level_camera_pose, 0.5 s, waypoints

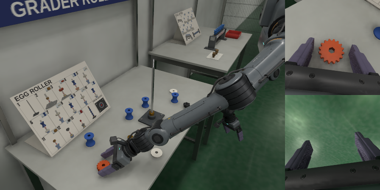R 570 888 916, 40 91 -7, -38 24 89, 94. L -158 689 540, -79 61 -4, -4 0 100, 78. Base. Camera 1450, 0 55 84, 100 0 0
R642722479540591493462524589094 L461672385421561496496500600078 B500500500

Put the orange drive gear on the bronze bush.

L461672385421561496496500600038
